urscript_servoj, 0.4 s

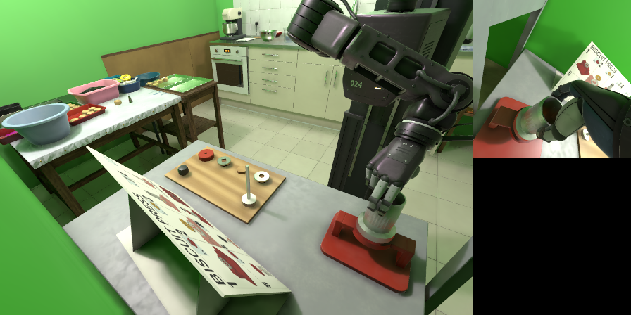R joints 107 -18 -109 95 70 -81 120, 402 205 999, 0 0 -100, 100 -4 0, 50, tips 12 8 105, 20 71 105, 5 71 105, -8 34 49, -18 34 44. Torso joints 697. Base. Camera 789 268 1327, -47 -66 -58, -78 62 -7
servoj([1.8616, -0.3099, -1.9097, 1.6608, 1.2198, -1.4069, 2.0951])
rq_move(96)
set_thumb([0.012, 0.008, 0.105])
set_index([0.020, 0.071, 0.105])
set_middle([0.005, 0.071, 0.105])
set_ring([-0.008, 0.034, 0.049])
set_little([-0.018, 0.034, 0.044])
set_torso([0.697])
set_base([0.000, 0.000, 0.0000])

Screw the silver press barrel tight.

servoj([1.7430, -0.1483, -1.8232, 1.7821, 1.0103, -1.2905, 1.7142])
rq_move(66)
set_thumb([0.012, 0.003, 0.105])
set_index([0.020, 0.076, 0.105])
set_middle([0.005, 0.075, 0.105])
set_ring([-0.008, 0.034, 0.053])
set_little([-0.017, 0.032, 0.048])
